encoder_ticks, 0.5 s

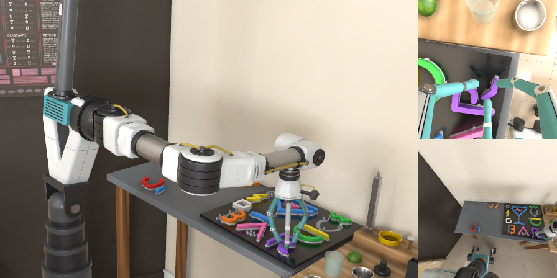R joints 96 99 -93 94 -94 86 18, 391 -607 51, 2 -6 -100, -92 39 -4, 35, tips 0 -24 199, 21 12 200, -20 12 199. Torso joints 263. Base. Camera -766 -1399 833, 67 66 -32, 71 -70 5
3145,3170,991,3114,981,3023,2255,35,0,-24,199,21,12,200,-20,12,199,263,0,0,2048

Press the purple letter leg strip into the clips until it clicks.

3128,3169,971,3091,1011,2975,2280,34,0,-24,199,20,12,199,-20,12,199,263,0,0,2048
